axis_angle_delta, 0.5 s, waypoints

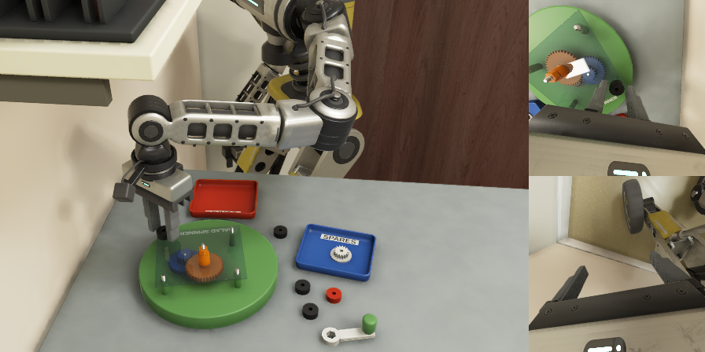R 42 -271 459, 0 0 -100, 0 100 0, 110. L 486 424 918, 0 0 -100, 45 -89 0, 33. Base. Camera 660 1136 1532, -37 -73 -58, -89 45 0

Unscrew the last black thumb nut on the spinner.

right position: 0.0 0.0 0.0
left position: 0.0 0.1 0.0; rotation: 0.00 0.01 1.00 0.5; gripper: 0.0
